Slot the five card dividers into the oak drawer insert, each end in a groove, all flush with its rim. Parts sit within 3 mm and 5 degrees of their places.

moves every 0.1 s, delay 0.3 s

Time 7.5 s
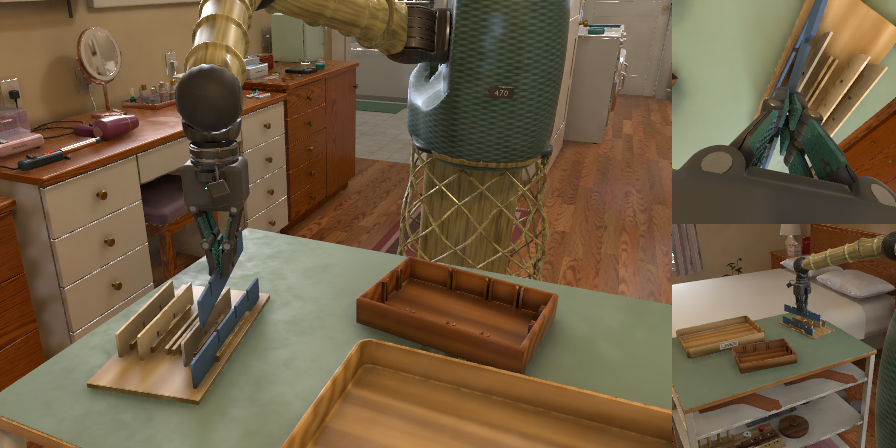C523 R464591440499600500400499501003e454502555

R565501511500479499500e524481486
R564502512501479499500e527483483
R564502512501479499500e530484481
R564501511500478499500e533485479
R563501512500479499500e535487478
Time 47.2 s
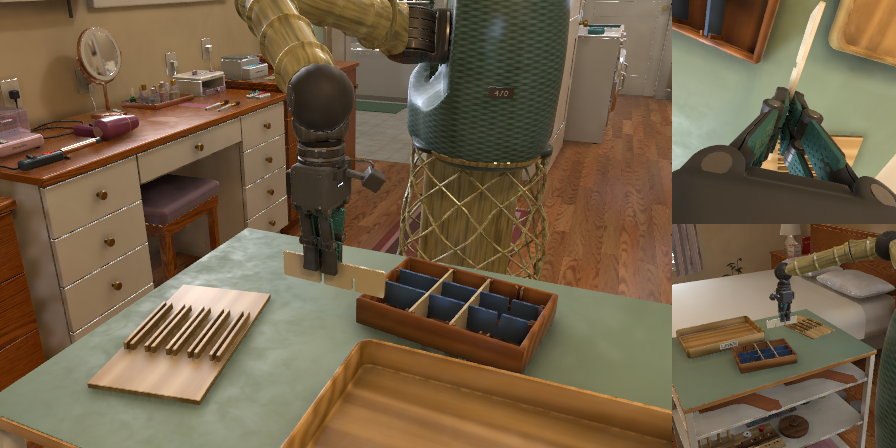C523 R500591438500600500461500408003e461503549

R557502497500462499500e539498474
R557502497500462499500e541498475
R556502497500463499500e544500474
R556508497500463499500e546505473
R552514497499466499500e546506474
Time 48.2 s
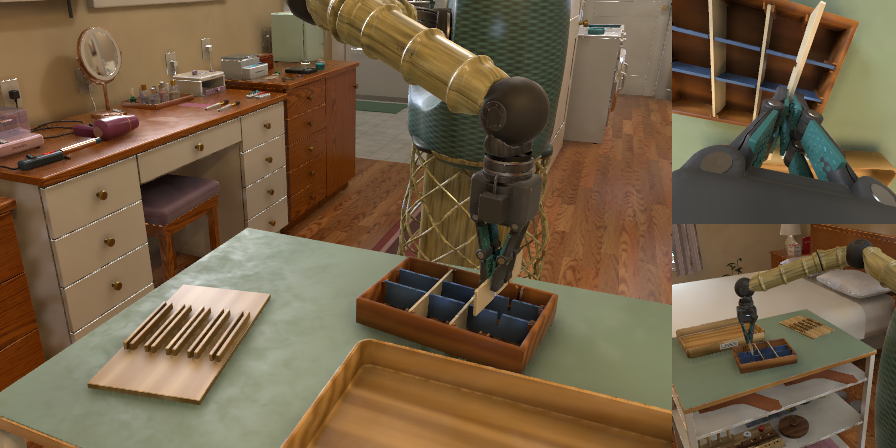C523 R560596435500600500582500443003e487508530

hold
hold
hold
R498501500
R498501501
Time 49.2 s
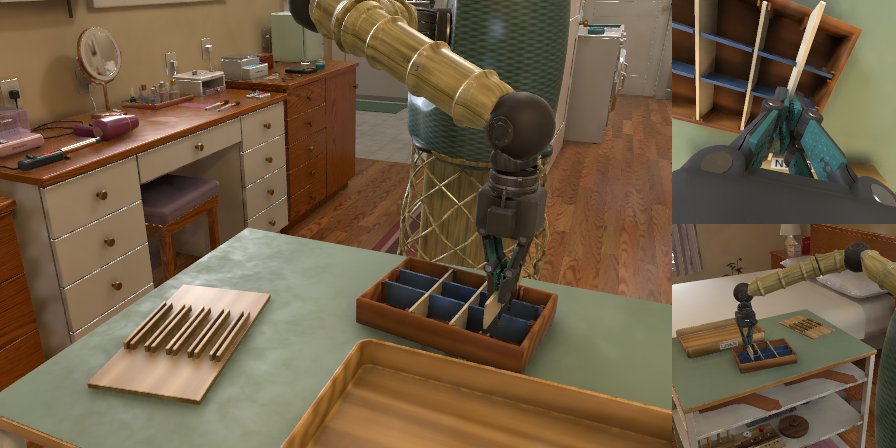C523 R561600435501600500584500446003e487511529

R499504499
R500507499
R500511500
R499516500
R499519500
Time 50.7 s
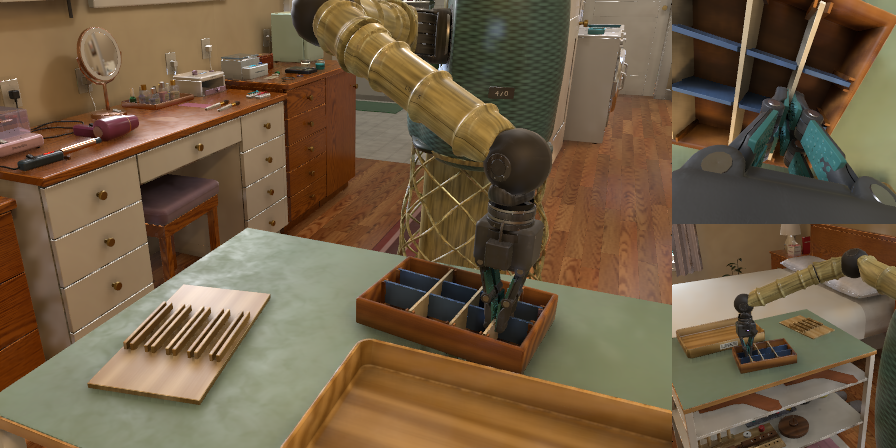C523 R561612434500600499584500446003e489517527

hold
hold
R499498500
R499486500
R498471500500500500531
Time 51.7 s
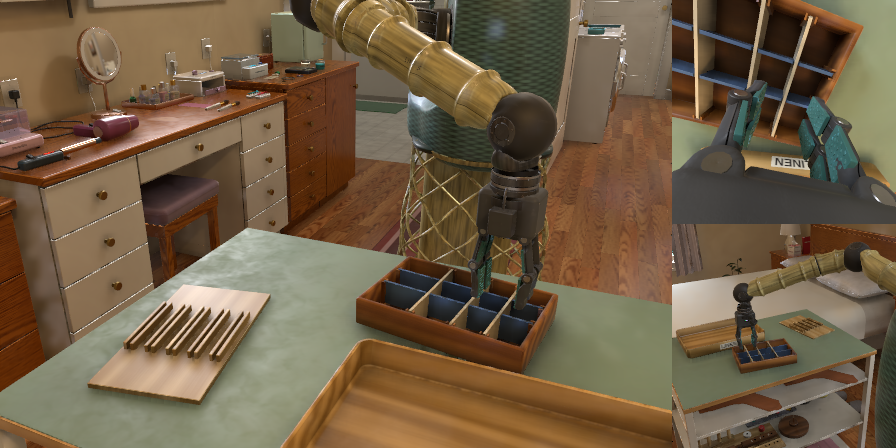C523 R561597434500600499584500446060e488510529

hold
hold
hold
R499501500
hold
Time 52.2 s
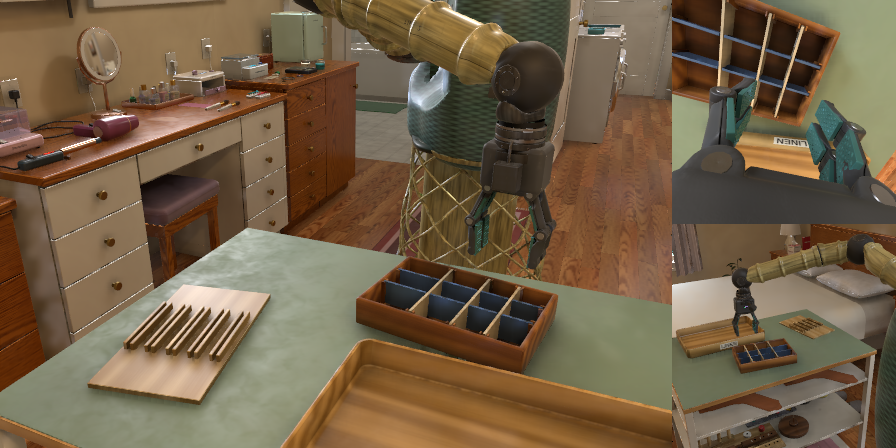C523 R561584434499600499584500446070e487503531

hold
hold
hold
hold
hold
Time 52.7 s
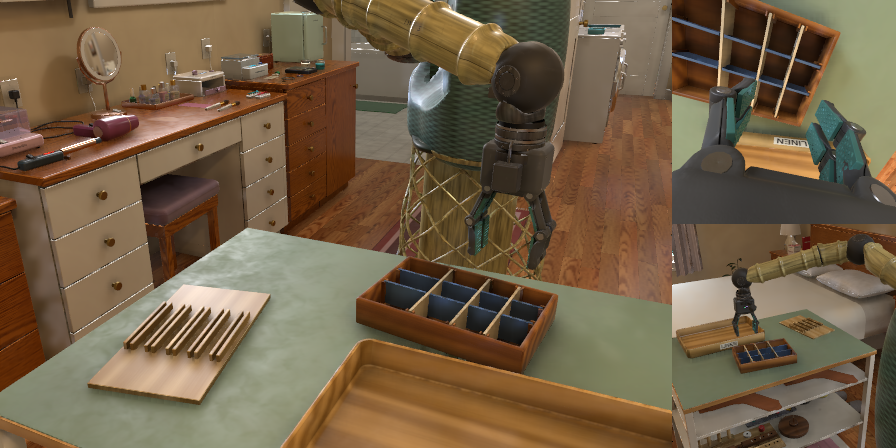C523 R561585434499600499584500446070e487503531

hold
hold
hold
hold
hold
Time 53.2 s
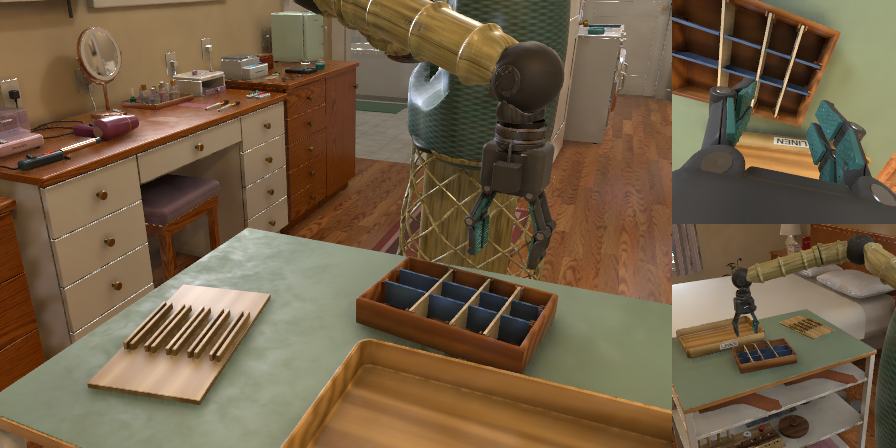C523 R561585434499600499584500446070e487503531

done
